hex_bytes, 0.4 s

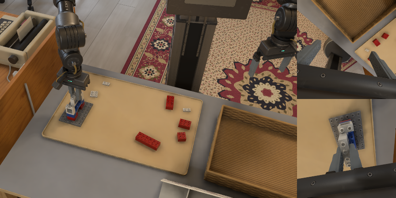R -219 975 873, -1 100 0, -95 -1 30, 14. L 460 753 833, 0 100 0, -96 0 -28, 110. Camera 1087, 5 74 67, 100 -7 0

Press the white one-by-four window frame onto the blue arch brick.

7FE7FB8F7800800800F09800800800800800800000
